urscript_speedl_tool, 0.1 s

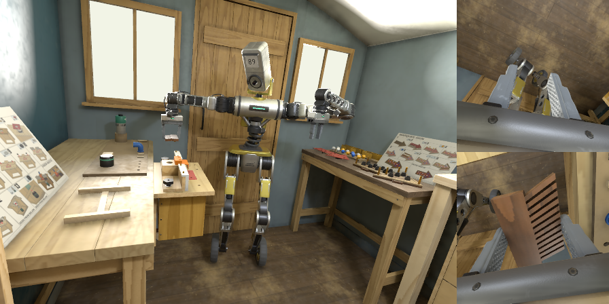R -294 252 1211, 0 100 0, -95 0 -32, 69. L 461 159 1117, 0 100 -1, -86 0 -52, 42. Base. Camera 1251, 2 25 97, 100 -10 0

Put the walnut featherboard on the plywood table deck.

speedl(in_tool([0.181, -0.147, 0.028, 0.00, 0.00, 0.00]), a=5) # right
rq_move(119) # right
speedl(in_tool([0.000, 0.000, 0.000, 0.00, 0.00, 0.00]), a=5) # left
rq_move(158) # left
set_base([0.000, 0.000, 0.00])
